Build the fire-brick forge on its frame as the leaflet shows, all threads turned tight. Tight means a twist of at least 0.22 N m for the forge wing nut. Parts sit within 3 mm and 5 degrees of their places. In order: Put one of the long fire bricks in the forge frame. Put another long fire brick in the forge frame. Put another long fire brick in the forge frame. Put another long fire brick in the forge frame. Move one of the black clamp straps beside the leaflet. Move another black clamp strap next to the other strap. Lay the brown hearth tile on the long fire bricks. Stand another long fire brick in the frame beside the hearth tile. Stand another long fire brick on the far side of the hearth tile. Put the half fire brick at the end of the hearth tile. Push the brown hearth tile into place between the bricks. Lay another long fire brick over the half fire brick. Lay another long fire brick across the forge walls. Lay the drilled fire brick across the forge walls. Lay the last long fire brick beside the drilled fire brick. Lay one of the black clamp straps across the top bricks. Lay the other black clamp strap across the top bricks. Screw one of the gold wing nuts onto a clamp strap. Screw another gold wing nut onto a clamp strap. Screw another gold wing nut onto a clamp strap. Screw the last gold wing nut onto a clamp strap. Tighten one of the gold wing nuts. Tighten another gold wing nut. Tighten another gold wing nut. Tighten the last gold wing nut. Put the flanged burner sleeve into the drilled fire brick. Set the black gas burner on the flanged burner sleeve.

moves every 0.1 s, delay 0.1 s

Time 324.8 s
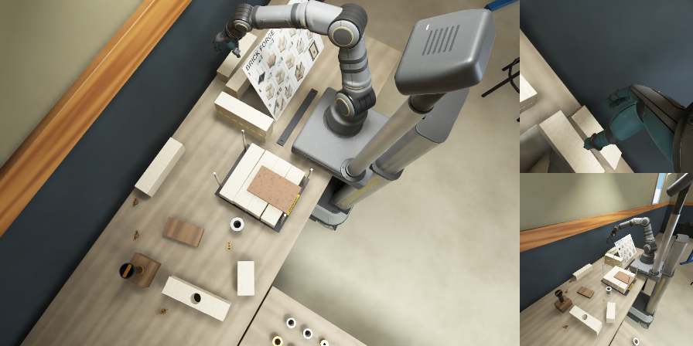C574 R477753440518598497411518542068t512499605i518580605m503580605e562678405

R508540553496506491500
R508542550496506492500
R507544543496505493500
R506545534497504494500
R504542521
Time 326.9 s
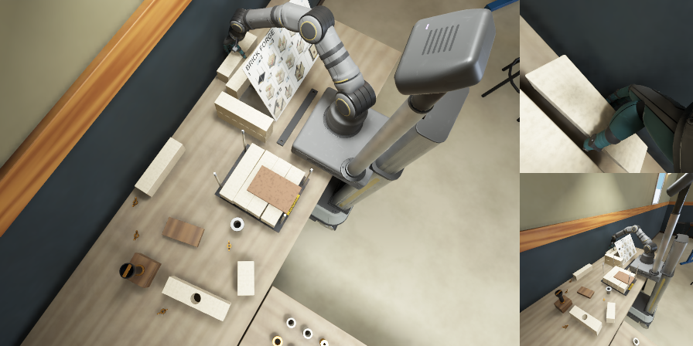C574 R481792465532594486420534550070t512498605i518580605m503581605e547702426

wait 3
Rt500500499
hold
hold
Rt500505500i500494500m500495500
Rt500510500i500489500m500489500
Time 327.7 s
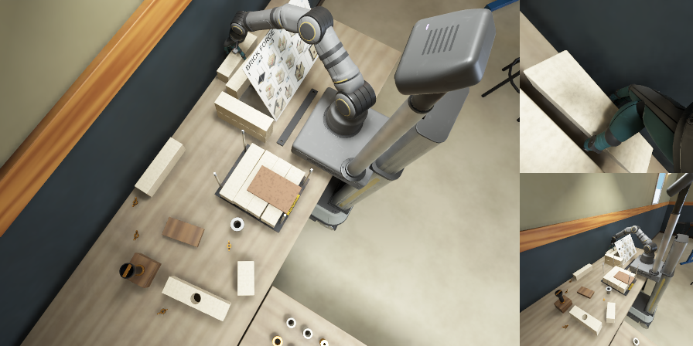C574 R481795465532594486420534550070t512498604i518580605m503581605e547703426

Rt500510501i500488500m500488500
Rt500503501i500501500m500499500
Rt501514500i500495500m500500499
Rt502527498i499487499m500496499
Rt502534495i499481498m500492499
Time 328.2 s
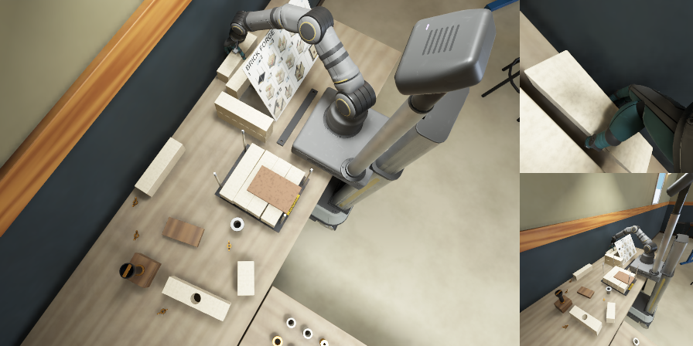C574 R481795465532594486420534550060t513501604i518574605m503574605e547703426

Ri499480498m500491499
Rt502530495i500477497m500487498
hold
hold
R499497501
R499491501
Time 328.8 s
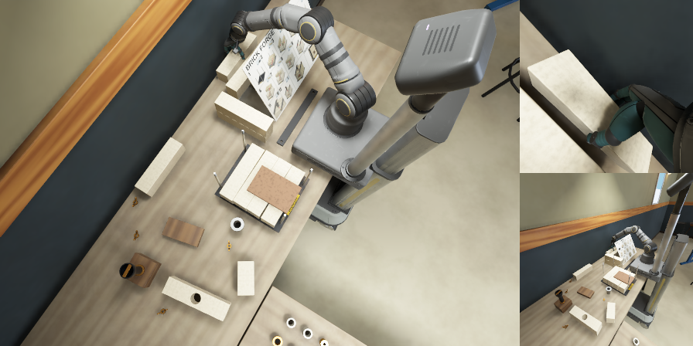C574 R481794465532594486420534550054t513506604i518573605m503573605e547703426

R499483501
R500473500
R500458498
R500445494500499500500e514477491
R499438481500498500500
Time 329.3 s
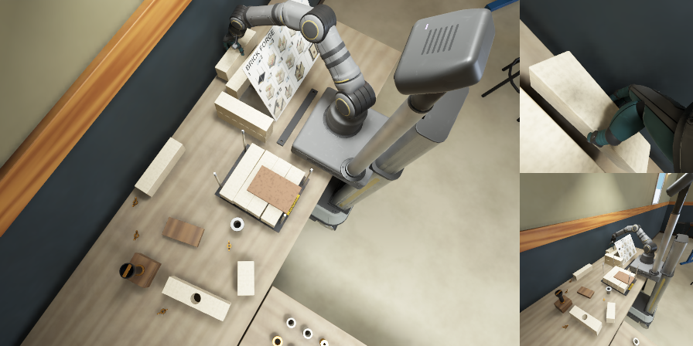C574 R481786465532594486420534550053t513508604i518573605m503573605e548700425

R498439467500497500500
R496446453500494500500
R493454444500491500500t501529494
R490463438500487500500
R488470434500485500500
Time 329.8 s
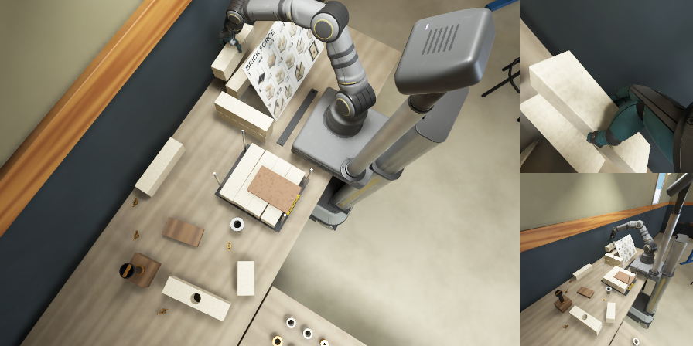C574 R479765450532594489417534544053t513508604i518573605m503573605e554688416

R487475432500483500500
R486479431499482500500
R485482430499481500500
R485485429499480499500
R485487429500480500500
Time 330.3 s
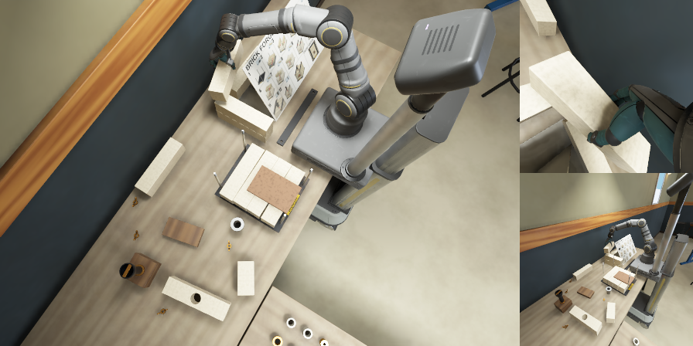C574 R473756423534594497409534523053t513508604i518573605m503573605e556682406

R486488428500479500500
R489489428500479500500
R492491427500478500500e492501489
R497493427499478500500
R501496427499478500500
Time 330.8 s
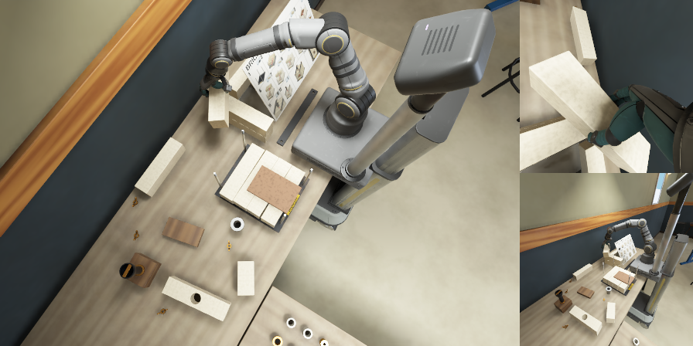C574 R468752394534594507406534496053t513508604i518573605m503573605e553681400

R507498428499478500500
R512501428500478500500
R518503430500478500500
R524506431500478500500
R529509434499478500500
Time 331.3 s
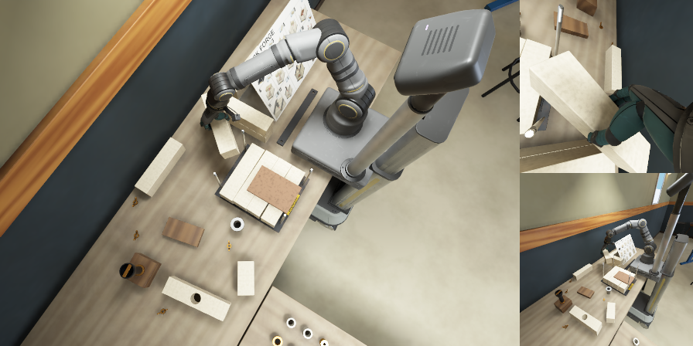C574 R471753366530594517412534468053t513508604i518573605m503573605e551680395

R534511437499479500500
R538513440499479500500
R541515442500480500500
R542516443500480500500
R542517443499480500500
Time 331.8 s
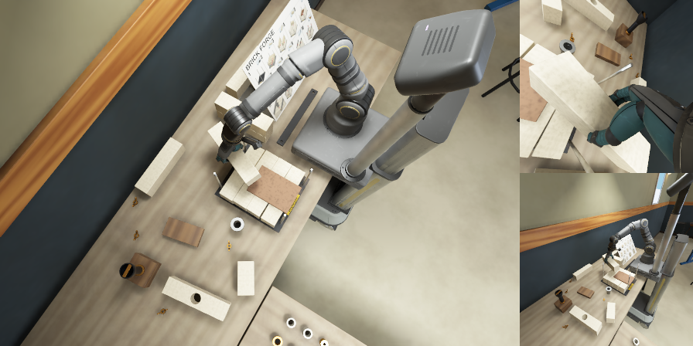C574 R484759341524594525425534444053t513508604i518573605m503573605e552679389

R540516442499480500500
R536516440498480501500
R526515439497481502500e478513482
R514514440496482503500
R502515451495486503500
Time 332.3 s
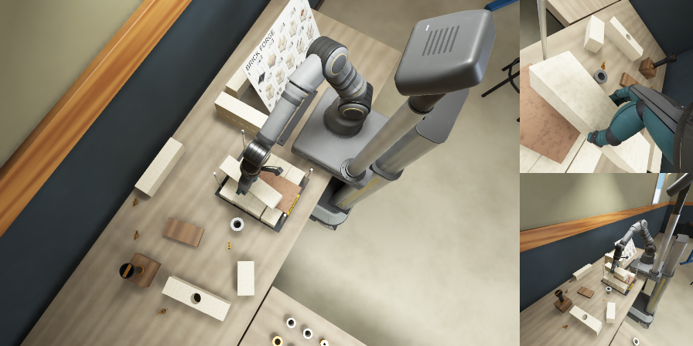C574 R498766317515594529443532425053t513508604i518573605m503573605e548680382

R495516465495491502500
R494513481497495501500
R496507492498498501500
hold
hold
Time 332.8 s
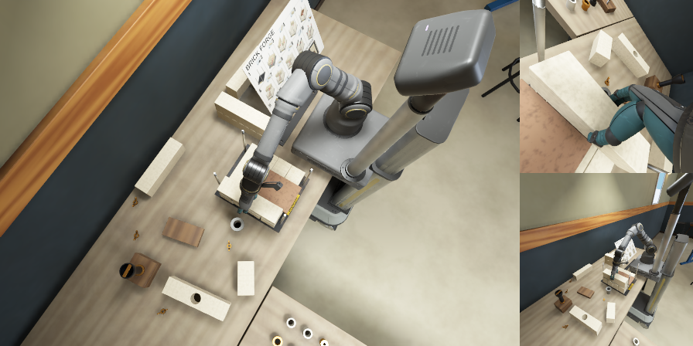C574 R496772305510596526451528418053t513508604i518573605m503573605e540687377

hold
hold
hold
hold
R500496502
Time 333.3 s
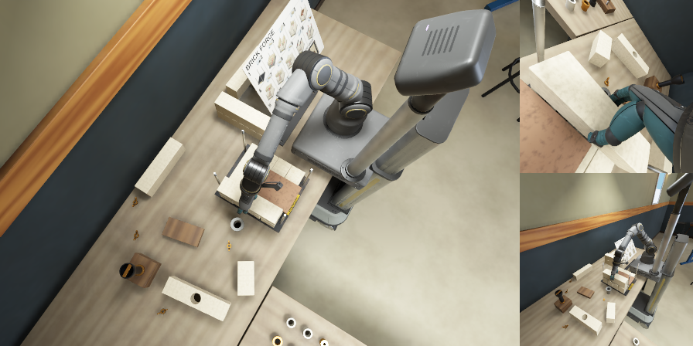C574 R496772305509596526450527418053t513508604i518573605m503573605e540687377

hold
hold
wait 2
R501499501498500501500t500529495i499477497m501488499
R501500502496500502500
R501501502495501503500
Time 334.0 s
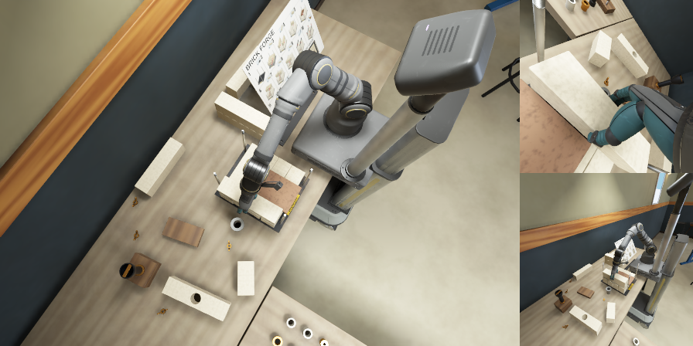C574 R496771305509596526450527417053t512508604i518573605m503573605e540687377

R501503502495501503500
R501505502
R501506502t503529495
hold
hold
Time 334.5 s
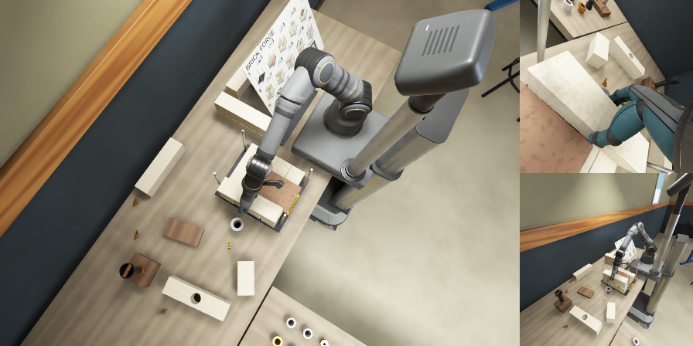C574 R496774305506598520449521417053t511508604i518572605m504573606e541685378

R500499501
hold
hold
Rt503529495m500488498
hold
R500499501
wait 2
R501500501t502515498i499489499m500494499
Rt499500500i500500501m500500501
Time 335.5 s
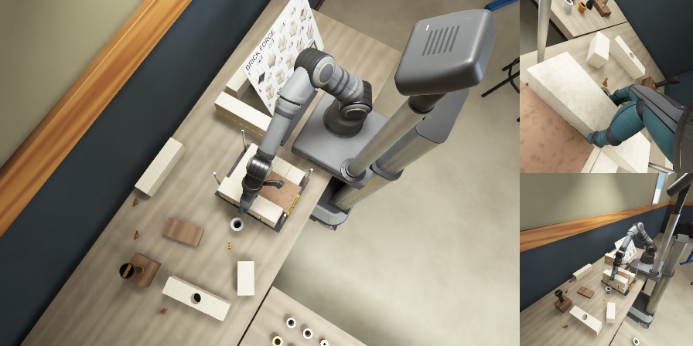C574 R496774305506598520449521417053t512507604i518572605m504573606e541686378

Rt500499500i500501500m500501500
Rt500499500i500501500m500502500
R500500501t500499500i500502500m500502500
Rt500498500i500502500m500503500
Rt501491500i500508500m500508500
Rt501488500i500512499m500512499
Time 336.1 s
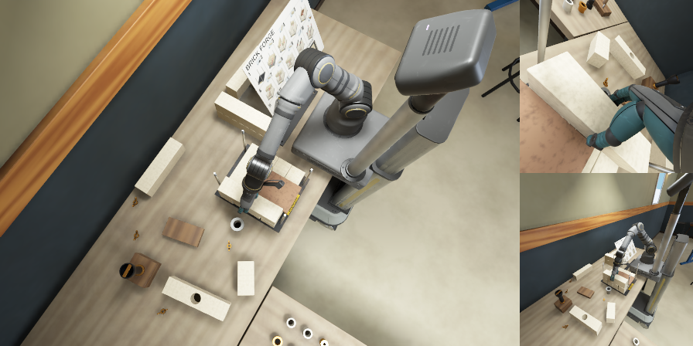C574 R496775305506598520449521417060t512504604i518576606m504576606e541686378

Rt501487499i500513498m500513499
Ri500506498m500507499
Rt500497499
hold
hold
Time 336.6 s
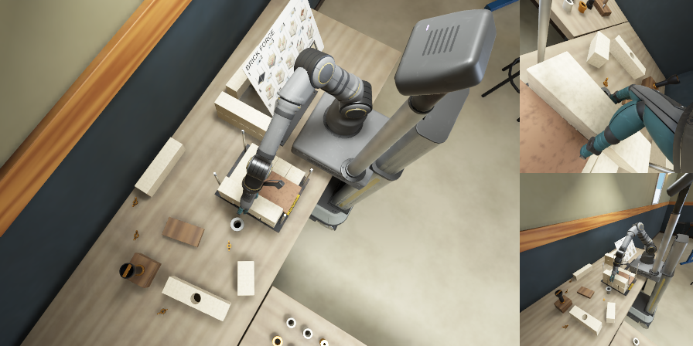C574 R496775305506598520449521417081t513489603i518587605m504590605e541686378

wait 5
R500491501
R500477501
R499463507500500501500
R497453517
R495453531499500502500
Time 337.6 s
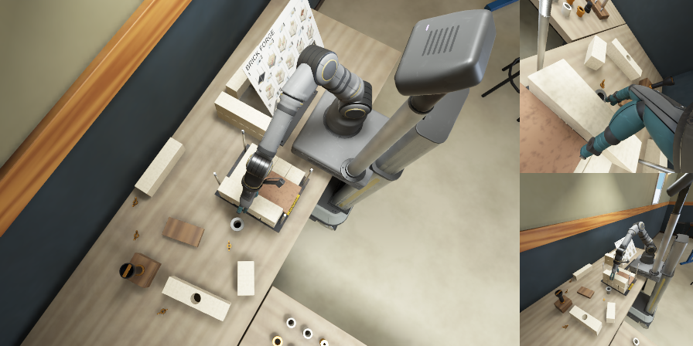C574 R496768306506598520449521417081t513489603i518586605m504590605e543684379

R492459545499499503500
R490467556499499503500
R489472562499499504500e533488534
R489475565499500504500
R489477566499500504500
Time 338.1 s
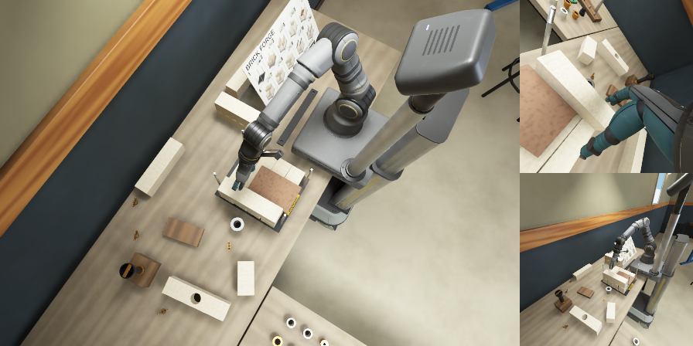C574 R493753324501598519449517416081t513489603i518586605m504590605e555677390

R488479567499500503500
R488481568499500503500
R487485568499500504500
R488491567499500504500
R490501558499500503500
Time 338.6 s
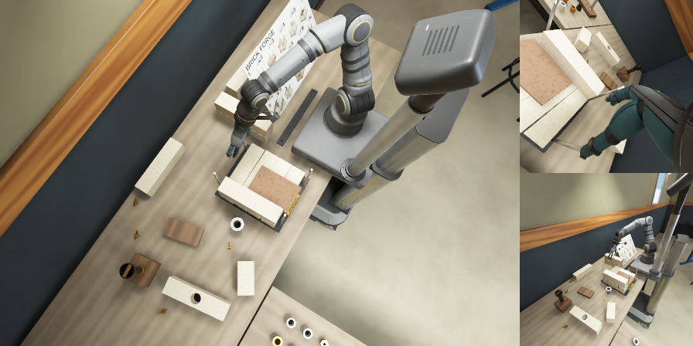C574 R488745350496598517448512415081t513489603i518586605m504590605e566677404

R492513543499500502500
R495517527
R498513514500500501500
hold
R500502502
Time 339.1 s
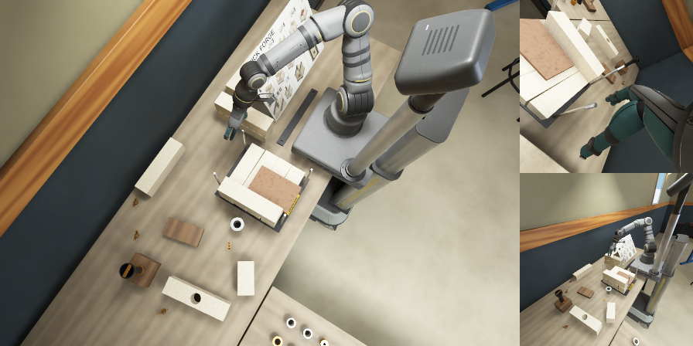C574 R486749364493599516448510415081t513489603i518587605m504590605e568681414

hold
hold
hold
B498500500
B489502500
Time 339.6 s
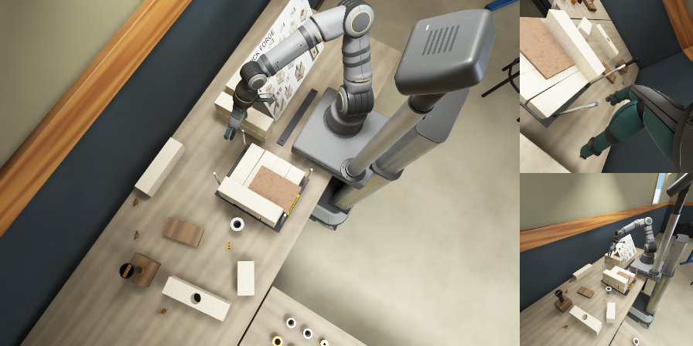C574 R486749364493598516448510415081t513489603i518587605m504590605e568681414

B476504500
B462506500
B451508500
B442510500
B437511500
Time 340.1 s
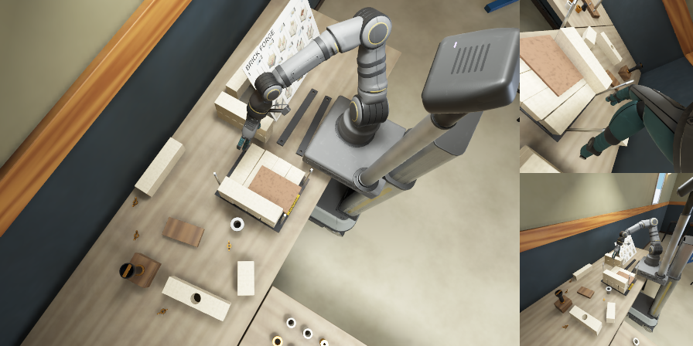C574 R499750353493598516448510415081t513489603i518587605m504590605e579681404

B435511501
B436510501
B440510500
B448509500
B458507500
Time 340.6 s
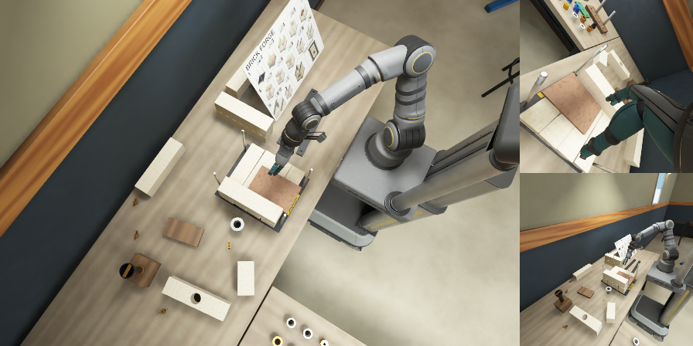C574 R524749331493598516448510415081t513489603i518588605m504590605e604681383

B471505500
B484502500
B496506500
B500516500
B501526501
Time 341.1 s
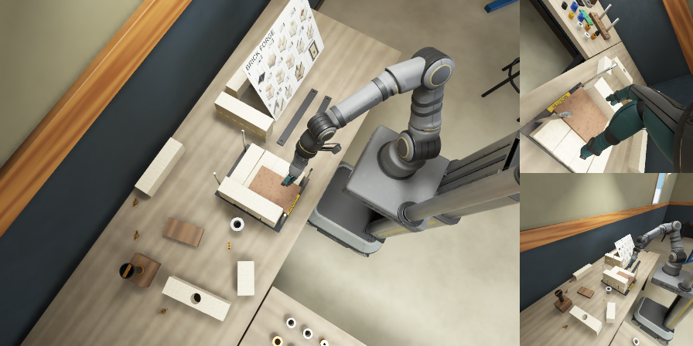C574 R532749324493598516448510415081t513489603i518588605m504590605e614681374

B500526501
B500516501
hold
hold
hold
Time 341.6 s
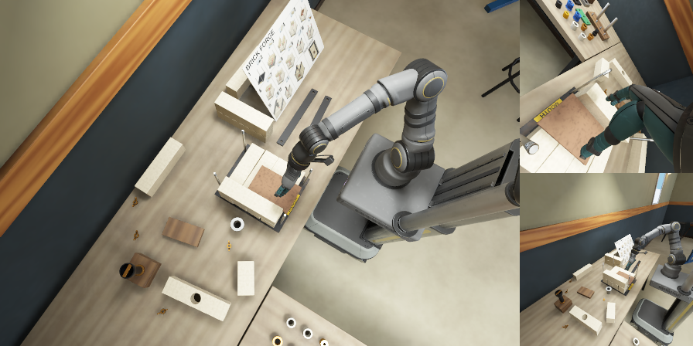C574 R527749316493598516448510415081t513489603i518588605m504590605e609681366

hold
hold
hold
hold
Re501498497
Re504492487
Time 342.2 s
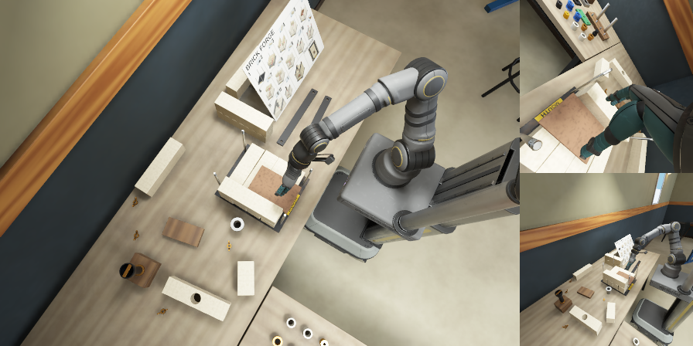C574 R527749316493598516448510415081t513489603i518588605m504590605e609681366

Re507486476
Re508483467
Re508484463
Re508486461
Re507488461
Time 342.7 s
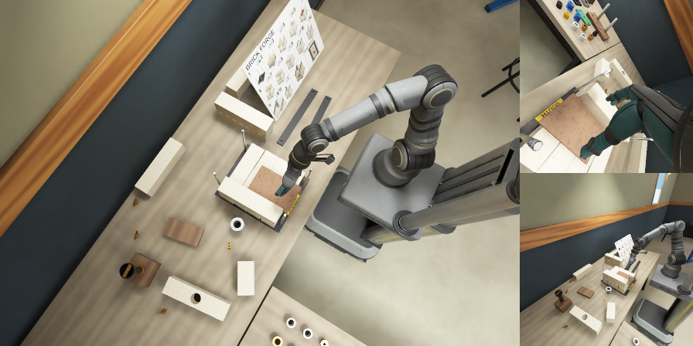C574 R527750316493598516449510415081t513489603i518588605m504590605e611676357

Re505491467
hold
hold
hold
hold
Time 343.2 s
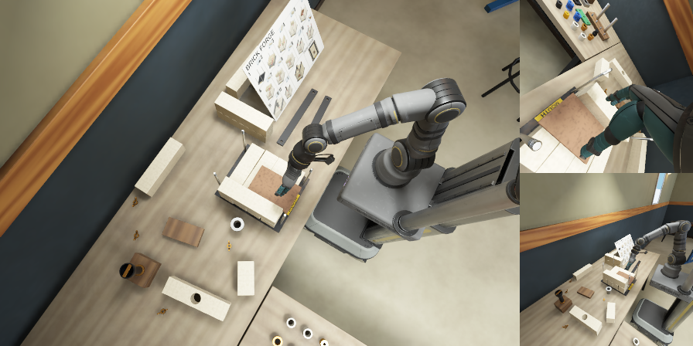C574 R527749316493598516448510415081t513489603i518588605m504590605e613673346

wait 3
R496488510
R490478521500500501500
R482473537499500502500
R475476551499500503500
R470483561499500503500
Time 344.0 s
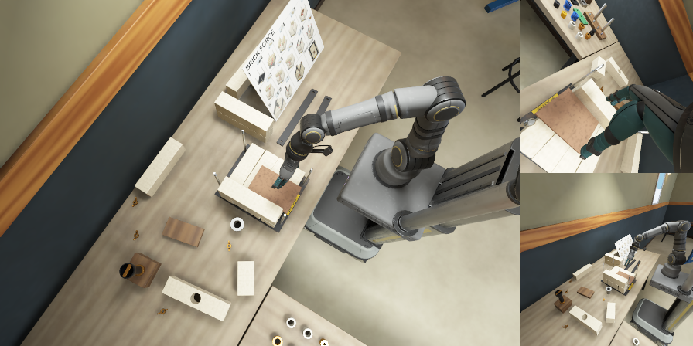C574 R524743323492598516448509415081t513489603i518588605m504590605e613673347

R468489566499500503500
R468494567499500503500
R468497567499500503500
R468500568499500503500
R467502568499500503500
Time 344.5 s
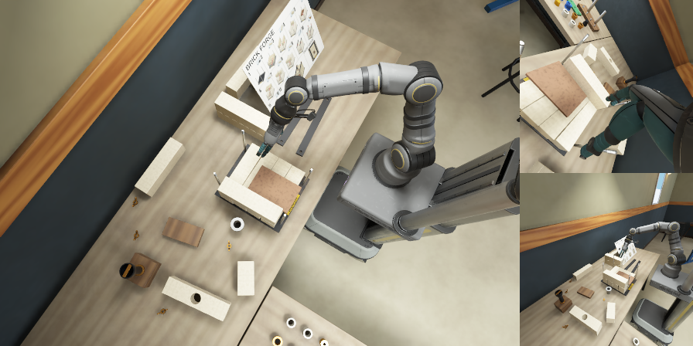C574 R512739346488598514448506415081t513489603i518588605m504590605e606680362

R467504567499500503500
R467507567499500503500
R468511566499500503500
R469517565500500503500
R472528559500500503500
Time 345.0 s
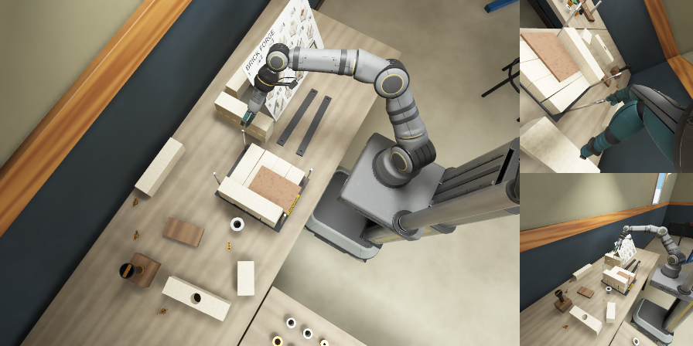C574 R498741375484598511449502414081t513489603i518588605m504590605e594694374

R476540550500501503500
R484553534
R492560519
R497557507
R500547502
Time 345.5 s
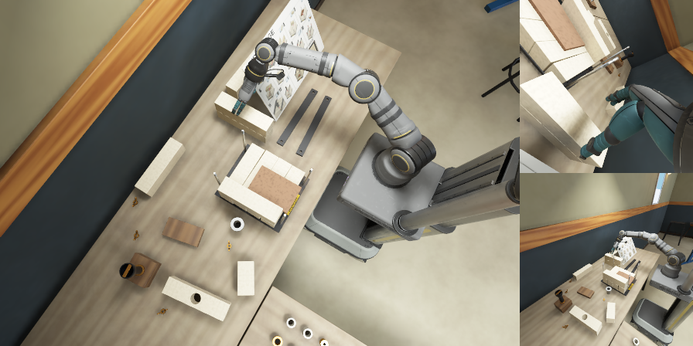C574 R491760391482598511448500414081t513489603i518588605m504590605e582711379

R501531500
hold
hold
hold
hold
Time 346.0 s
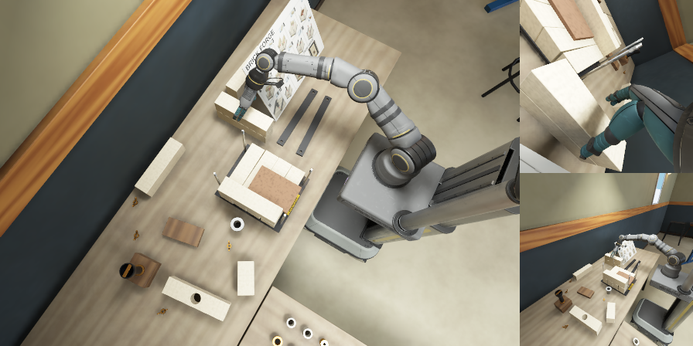C574 R491770391481598512448500415081t513489603i518588605m504590605e583715381

hold
hold
hold
R500499500
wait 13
R500506500t500509501i500495500m500496500
R500512500t500515501i500490500m500490500
R500516500t500515501i500489500m500487500
R500515500t500513500i500492499m500488500
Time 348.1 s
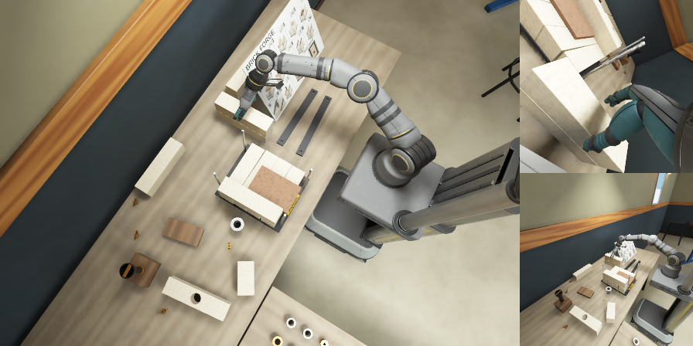C574 R491771391481598511448500415074t513497604i518582606m504586605e583715381

R500510501t500506500i500492499m500488500
R501506501t500506500i500495500m500493500
Rt500503500i500499500m499500500
Rt501515499i500494500m500498500
Rt502526496i499486499m500493499
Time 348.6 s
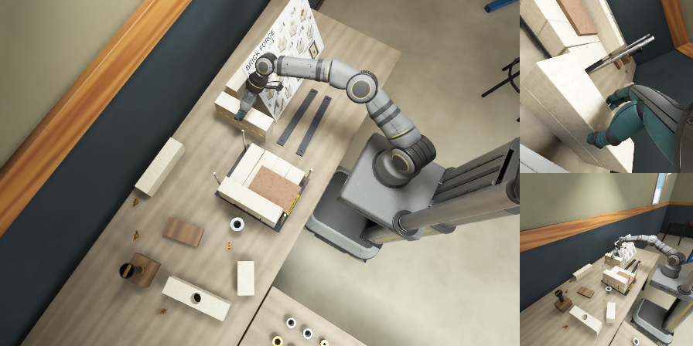C574 R491775391481598511448500415054t512507604i518573605m503573605e583717382

R500500500t503533493i499480498m500489499
Rt503531493i499480498
Rt503532493i500479498m500489499
Rm501489498
hold
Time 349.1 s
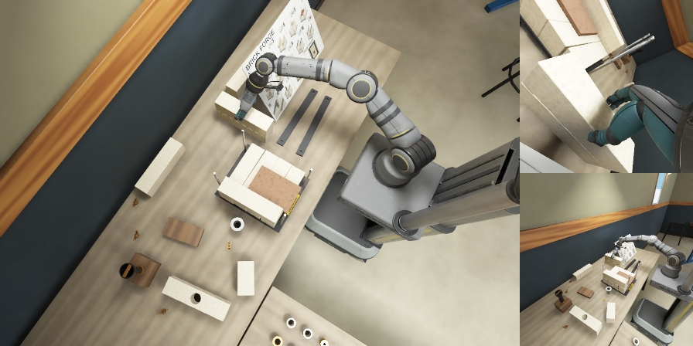C574 R491775391481598512448500415051t512509605i518572605m503573605e583717382

Rt503531493i499481498
Rt502530494i499482498m500491499
R500495500t502529494i499483498
R500485500t502528494
R500469500
R501450499
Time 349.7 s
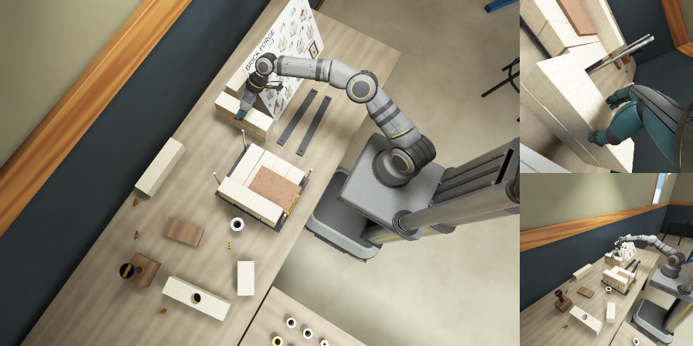C574 R491775391481598511448500415051t512509605i518572605m503573605e583716382

R506437492
R513433481
R519434471t502527495i500484499
R525439463t502526495
R528444457e535455488
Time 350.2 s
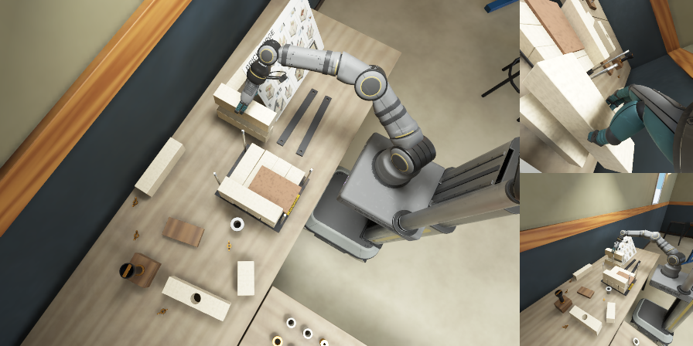C574 R493753386481597512448500415051t512509605i518572605m503573605e587705379

R530448454i499483498e536457484
R531450452t502527494i499482498
R531451451
R533455448
R534460446
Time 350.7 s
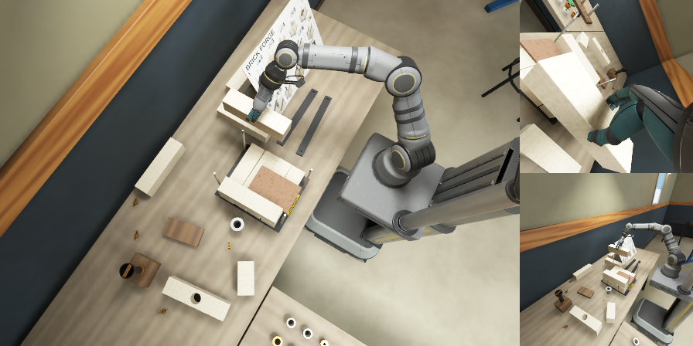C574 R504732368481597512448500415051t513509605i518573605m504573605e601687372

R535475445
R534496446
R528523455t501526495i499483498
R520547469
R511562484
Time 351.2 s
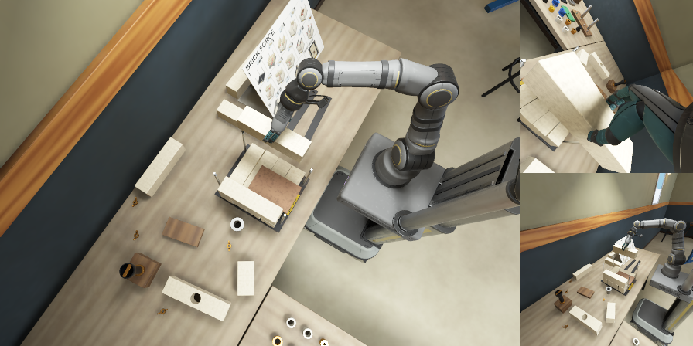C574 R517725347481597512448500415051t513509604i518573605m504573605e615675356

R506569494
R502571498
R501571499t500525496i500484499m500491499
R501565500
R501556500
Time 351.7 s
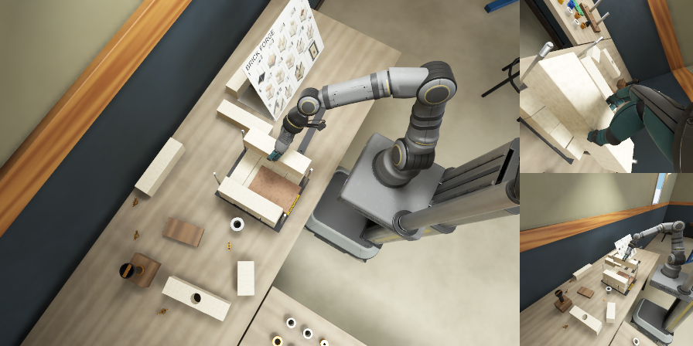C574 R520752343481598511448500415051t513509605i518573605m503573605e613678362

R501540500t501526494i499483498
R501522500t501528494i499482498m501490498
Rt501530493i499481498
Rt502531493i500480498m500489498
hold
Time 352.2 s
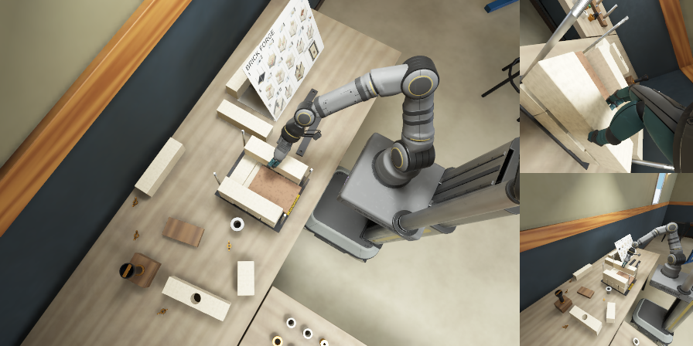C574 R520768343481598512448500415051t512509605i518573605m504573606e607683368

hold
R500503500500500501500t502529493i499481498
R500507500500500502500
R501509500
R501508501t502528494i499482498m500490498
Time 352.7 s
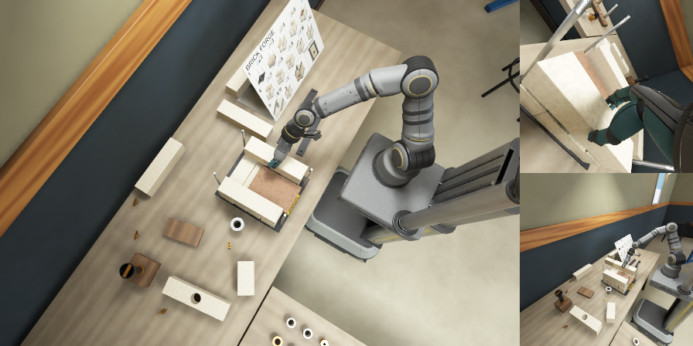C574 R520768342481597512448500415051t512509605i518573606m504573605e607683369

Rt502527494
R500502501t501526495i499483498m500491498
Rt501525495i499484498
hold
Rt502524496
hold
R500498501
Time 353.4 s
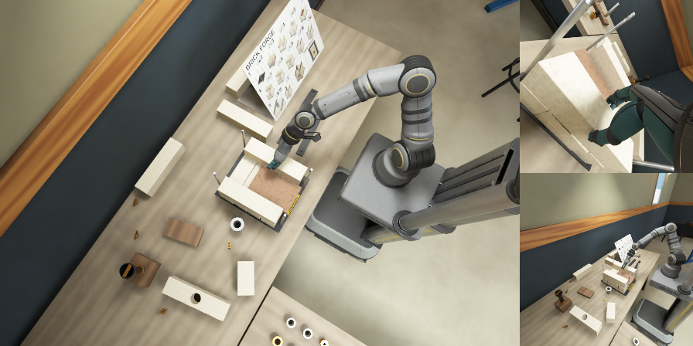C574 R520771342480597512448500415051t512509605i518573605m503574605e606684370

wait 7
R500500501t501517498i500489500m500494500
Rt500505500i500497500m500498500
Rt500499500i500501500m500501500
Rt500499500i500501500m500501500
Rt500498500i500502500m500502500
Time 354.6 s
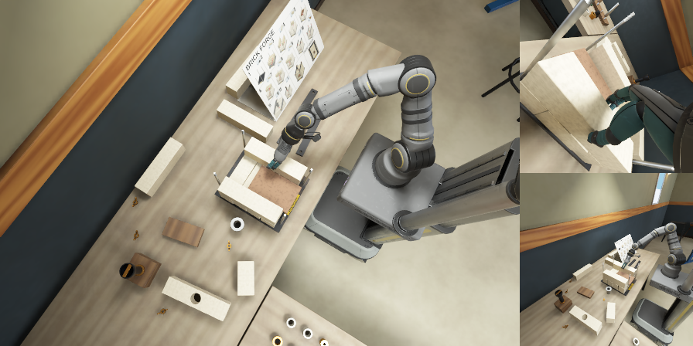C574 R520771342480597512448499415055t512507605i518574605m503575605e606684370

Rt500498500i500502500m500502500
Rt500492500i500506500m500506500
Rt500488500i500510500m500511500
Rt501485498i500513498m500515498
Rm500510498
Rt501494499i500503500m500504500
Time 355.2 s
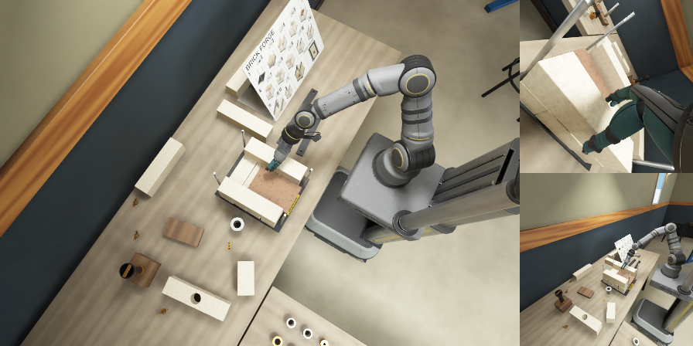C574 R520771343479597512448499415081t512493604i518588604m503589605e606684370

Rm500499501
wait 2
R500496500
R501483500
R500469497500501500500
R496462483500505499500
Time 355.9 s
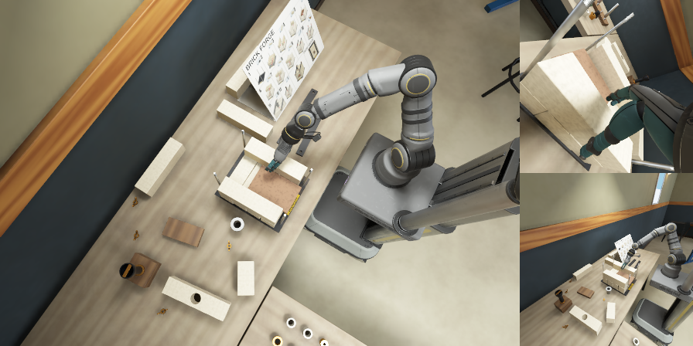C574 R520770342480597512448499415081t513489603i518589604m503590605e607684370

R491465465499510497500
R486477447497515496500
R483488436496518496500
R481496431496520496500
R481499429496520496500
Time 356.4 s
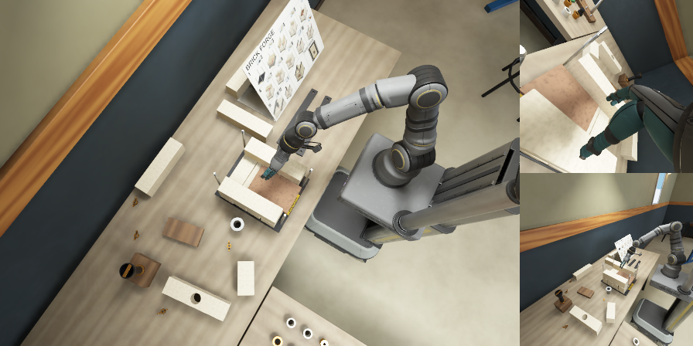C574 R516759329485598512437500422081t513489603i518589604m503590605e607677356

R481501428495520496500
R482503428495520497500
R482505427494520497500
R482506427494521497500
R482506428494521497500
